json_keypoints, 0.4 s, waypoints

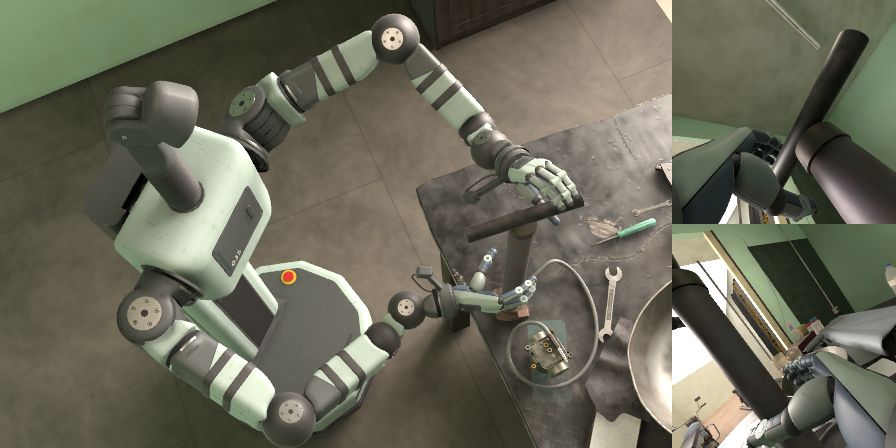R 609 134 1172, 31 95 -3, 95 -31 5, 75, tips 12 -4 105, 18 83 105, 3 83 106, -11 84 102. L 659 184 1361, 84 -53 -9, -8 3 -100, 63, tips 12 -1 105, 17 -77 105, 3 -77 105, -10 -78 102. Camera 717 -359 2584, -28 30 -91, 90 41 -15
{"right": {"points": [572.1, 20.1, 1175.2, 564.5, 148.7, 1169.5, 654.3, 119.4, 1173.9], "thumb": [12.5, -4.3, 104.8], "index": [18.0, 82.7, 105.5], "middle": [3.1, 83.0, 105.6], "ring": [-10.5, 83.6, 101.9]}, "left": {"points": [558.0, 248.4, 1371.1, 655.6, 185.8, 1319.4, 662.4, 183.1, 1401.8], "thumb": [12.4, -1.5, 104.7], "index": [17.3, -76.8, 105.1], "middle": [3.3, -76.9, 105.3], "ring": [-10.5, -77.6, 101.9]}}

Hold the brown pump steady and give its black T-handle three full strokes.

{"right": {"points": [556.8, -28.2, 1174.7, 549.0, 100.4, 1169.1, 638.7, 71.4, 1173.6], "thumb": [12.5, -5.1, 104.6], "index": [17.9, 82.6, 105.5], "middle": [3.1, 83.2, 105.6], "ring": [-10.5, 83.9, 101.7]}, "left": {"points": [506.5, 280.7, 1388.0, 604.0, 217.9, 1336.2, 610.8, 215.2, 1418.8], "thumb": [12.4, -1.1, 104.7], "index": [17.2, -77.0, 105.1], "middle": [3.3, -77.1, 105.3], "ring": [-10.5, -77.8, 101.9]}}
